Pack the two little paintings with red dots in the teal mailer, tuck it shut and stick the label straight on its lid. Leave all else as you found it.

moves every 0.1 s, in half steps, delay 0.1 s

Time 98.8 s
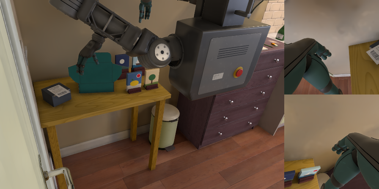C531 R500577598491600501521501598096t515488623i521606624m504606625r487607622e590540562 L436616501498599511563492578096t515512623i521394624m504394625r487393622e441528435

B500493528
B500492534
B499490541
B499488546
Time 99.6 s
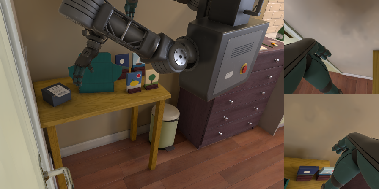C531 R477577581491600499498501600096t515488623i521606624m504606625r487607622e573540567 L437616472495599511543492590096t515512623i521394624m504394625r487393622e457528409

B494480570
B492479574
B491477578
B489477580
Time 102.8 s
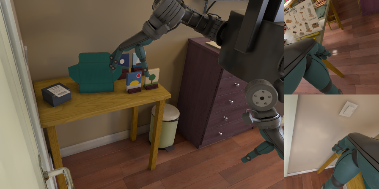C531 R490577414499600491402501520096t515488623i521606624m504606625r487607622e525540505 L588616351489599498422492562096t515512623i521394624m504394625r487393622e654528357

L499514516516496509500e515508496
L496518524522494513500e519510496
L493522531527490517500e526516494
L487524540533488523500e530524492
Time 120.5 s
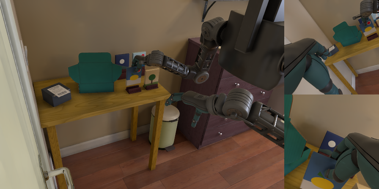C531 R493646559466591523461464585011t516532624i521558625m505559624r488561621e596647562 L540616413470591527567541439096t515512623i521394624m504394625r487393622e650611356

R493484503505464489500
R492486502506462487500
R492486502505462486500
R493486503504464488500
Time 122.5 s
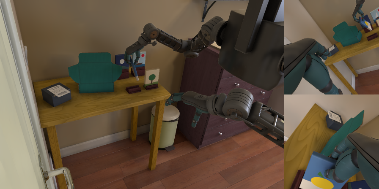C531 R490636558501600510405504470011t516533624i521558625m504559625r488561621e586621600 L540616413470591527567541439096t515512623i521394624m504394625r487393622e650611356

R506502487505468479500
R506502487505470479500
R509504487505470479500
R509506487505470479500
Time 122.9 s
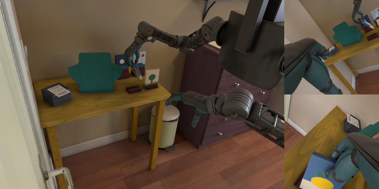C531 R492636555513598515416519449011t516533624i521558625m504559625r488561621e578615603 L540616413470591527567541439096t515512623i521394624m504394625r487393622e650611356

R509506487506470477500
R507504486506470477500
R509504484506470477500
R510506485506470477500
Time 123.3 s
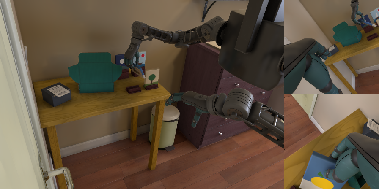C531 R494637552525594524434534433011t516533624i521558625m504559625r488561621e569608605 L540616413470591527567541439096t515512623i521394624m504394625r487393622e650611356

R510506485505470479500
R510506485505468479500
R510506485504468476500r501498499
R509506487505472479500
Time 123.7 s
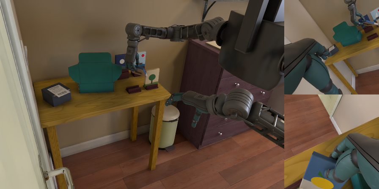C531 R497638549532588534458546421011t515533624i521558625m504559625r488561621e560598605 L540616413470591527567541439096t515512623i521394624m504394625r487393622e650611356

R506502492504484488500
hold
hold
hold
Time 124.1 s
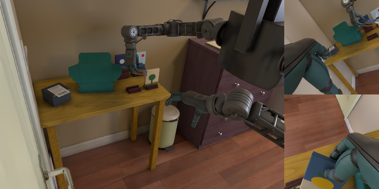C531 R498639548536584541474551418011t516533624i521558625m504559625r488561620e554591604 L540616413470591527567541439096t515512623i521394624m504394625r487393622e650611356

R486482503496514502500
R473466503494528505500
R469458506494536508500
R469458506494536508500
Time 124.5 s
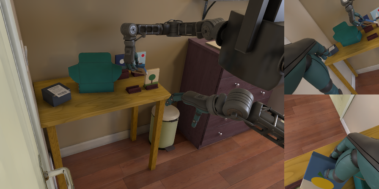C531 R496635548538585535465549420011t516533624i521558625m504559625r488561620e554592604 L540616413470591527567541439096t515512623i521394624m504394625r487393622e650611356

R469458506494534508500
R469458506494534508500
R472464509495534507500
R471474517497534505500
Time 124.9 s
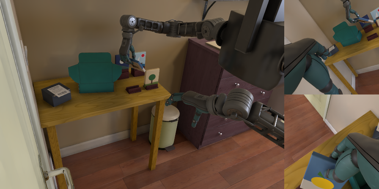C531 R489626549541589521442543430011t516533624i521558625m504559625r488561620e555593604 L540616413470591527567541439096t515512623i521394624m504394625r487393622e650611356

R472488527498534503500
R473502539499534502500
R475520553501534496500
R477532564502532494500
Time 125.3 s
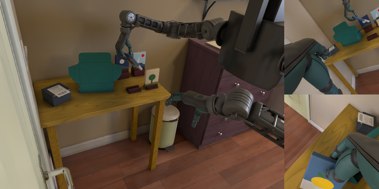C531 R483623554543590508425540447011t516533624i521558625m504559625r488561620e556595604 L540616413470591527567541439096t515512623i521394624m504394625r487393622e650611356

R478544574505532493500
R477554582507532490500e509502504
R476558583507532490500e505498503
R479552580506530492500e501496503
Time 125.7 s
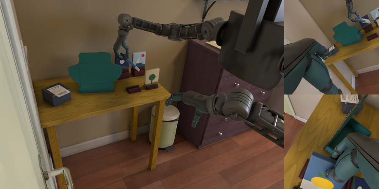C531 R478632569549587498417546468011t516533624i521558625m504559625r488561620e558597605 L540616413470591527567541439096t515512623i521394624m504394625r487393622e650611356

R487532550503518495500e500500500
Re497496501
hold
R501500498
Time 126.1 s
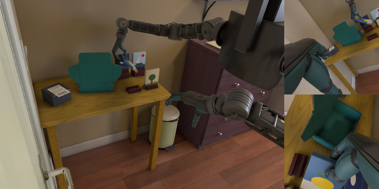C531 R476640580553585493416551481011t516533624i521558625m504559625r488561620e558597605 L540616413470591527567541439096t515512623i521394624m504394625r487393622e650611356

hold
hold
B507500499
B518500496
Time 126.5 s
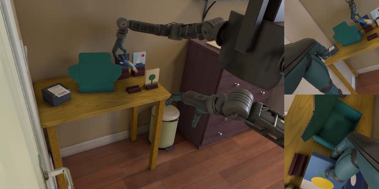C531 R476640580552585494416550481011t516533624i521558625m504559625r488561620e558597605 L540616413470591527567541439096t515512623i521394624m504394625r487393622e650611356

B531500492
R492498497500500500500 B543500489
B553500487
R497498498 B559500486
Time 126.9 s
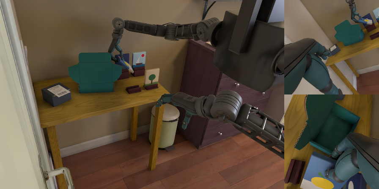C531 R468640578552585493416551482011t516533624i521558625m504559625r488561620e550597601 L528616410470591528566541437096t515512623i521394624m504394625r487393622e636611350

B562501485
B563502484
B561502485
Rm499497499r499499500 B556503486
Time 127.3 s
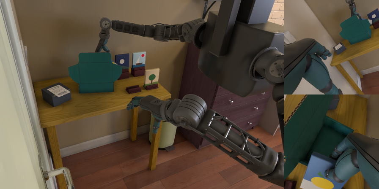C531 R448640573552585490415551486011t516533624i521558625m504559625r488561620e532597592 L501616402472591529563541434096t515512623i521394624m504394625r487393622e606611338

B549503488
B539502490
B527502493
B514502496
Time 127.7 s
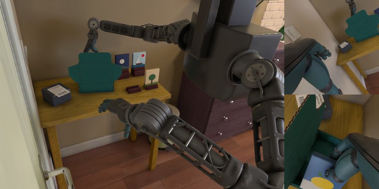C531 R432640568551585488414550489011t515533624i521558625m503559625r487561621e517597585 L478615396473591530561541432096t515512623i521394624m504394625r487393622e582611328

hold
hold
hold
hold
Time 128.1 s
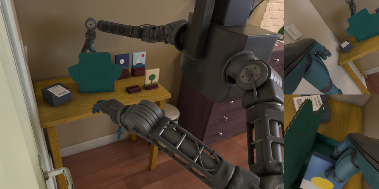C531 R430640568552585488414551490011t515533624i521558625m503559625r487561621e514597583 L476616395473591531560541431096t515512623i521394624m504394625r487393622e578611326

hold
hold
hold
R496540495
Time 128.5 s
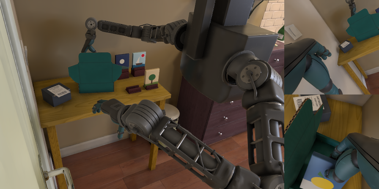C531 R430640568552585488414551490011t515533624i521558625m503559625r487561621e515597584 L476616395473591531560541431096t515512623i521394624m504394625r487393622e578611326

R494580491502500501500t500519494r501498499
R501594491
R507586497
R513568502
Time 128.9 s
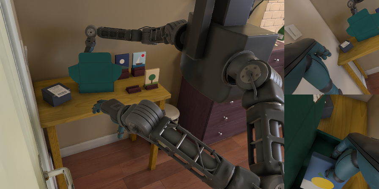C531 R430653566551585489414551490011t515532624i521558625m503559625r488561620e515601582 L475616395473591531560541431096t515512623i521394624m504394625r487393622e578611326

R515546503t500515495i500491497m500498499r500499500
R504530501499496502500t500505499i500497499m500499500
R493520500499494502500t500499500i500501500m500501500r500501500
R490516498499492502500t500497500i500503500m500503500r500503500
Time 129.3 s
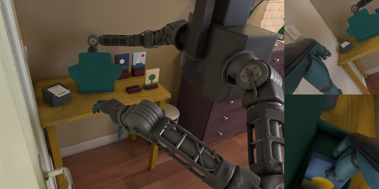C531 R432665567551585489414550489012t515532625i521558626m503559625r488561621e517605581 L476616395473591531560541431096t515512623i521394624m504394625r487393622e578611326

R491516499498492503500t500500499i500500499m500501500r500501500
R496518499496492502500t499499500i500501500m500502500r500502500
R494518501498492503500t499495500i500507500m500506500r500506500
R494518501498496503500t499489500i500513499m500511500r500510500
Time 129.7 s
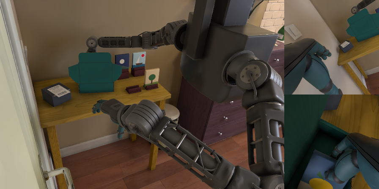C531 R430668566551586490414549483017t516529624i521562626m503562625r488563621e515606579 L475616395473591531560541431096t515512623i521394624m504394625r487393622e578611326

R496518499498500503500t499493500i500508499m501505500r500504501
R494520498t500493499i500508499m501508500r500507501
R494522501501500503500t501496500i500504500
R496520499t501495500i500505500m500507500r500507500
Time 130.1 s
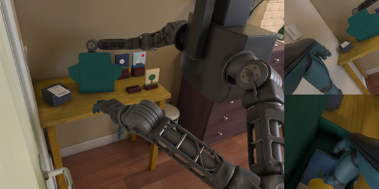C531 R429672566549587490414547481036t514521624i521573625m504570625r488571622e514608578 L475616395473591531560541431096t515512623i521394624m504394625r487393622e578611326

R497518501501500503500t500495500i500504500m500506500r500506500
R497514501t500496500i500504500m500505500r500505500
R497508501501500503500t500496500i500504500m500505500r500505500
R495504497500502507500t500497500
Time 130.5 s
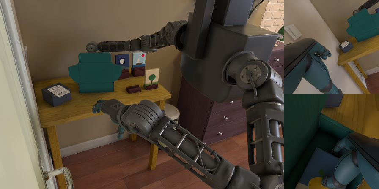C531 R428676566548587490413545481049t515515624i521579625m504579625r488579622e514610577 L475616395473591531560541431096t515512623i521394624m504394625r487393622e578611326

R492502494498502513500
R491504496497502515500
R491500496497502518500
R494492498496504519500
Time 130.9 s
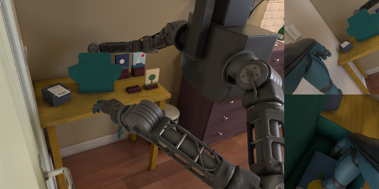C531 R426677565540591489409538482054t515512624i521581625m504582625r488582622e517611577 L475616395473591531560541431096t515512623i521394624m504394625r487393622e578611326

R498478499497504522500t500505500i500495500m500495500r500495500e540502513
R501452498497504522500t500503500i500499500m500499500
R499432497498502520500t501509499i500496500m500498500
R498450499498502513500t500502500m500498500
